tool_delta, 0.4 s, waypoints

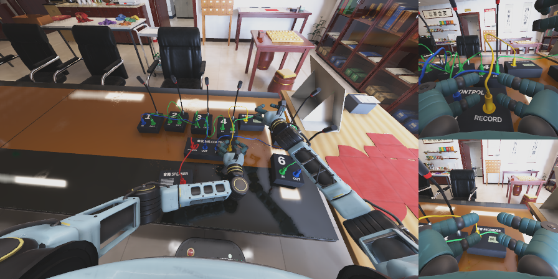R 260 405 531, -7 15 99, 100 0 7, 24, tips 19 -20 109, 19 20 109, -19 20 109, -19 -20 109. L 99 502 405, -1 3 100, 100 6 0, 24, tips 19 20 109, 19 -20 109, -19 -20 109, -19 20 109. Base. Head 4 50. Camera 599, 0 77 64, 100 0 0

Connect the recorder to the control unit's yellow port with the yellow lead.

R555481442488490502499t500500500i500500500m500500500r500499500 L531495434496503497501t500500500i500500500m500500500r500500500 B500500500 E501500
